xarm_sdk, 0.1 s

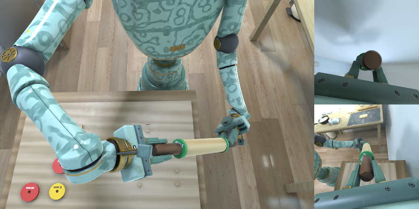R 534 -170 357, -1 75 -66, 100 -1 -4, 29. L 525 53 164, 55 -65 52, 8 66 75, 29. Base. Camera 650 -220 914, -39 11 -91, 26 97 0
right.set_servo_cartesian([534.0, -169.7, 357.1, -176.7, -48.7, 86.7])
right.set_gripper_position(225)
left.set_servo_cartesian([525.1, 52.7, 164.5, 55.0, 24.3, 23.9])
left.set_gripper_position(225)
base.move(0.0, 0.0, 0.0)

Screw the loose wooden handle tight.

right.set_servo_cartesian([534.5, -169.8, 357.6, -157.9, -44.4, 60.4])
right.set_gripper_position(318)
left.set_servo_cartesian([524.9, 52.7, 166.3, 54.0, 24.5, 23.4])
left.set_gripper_position(0)
base.move(0.1, 0.0, 0.0)
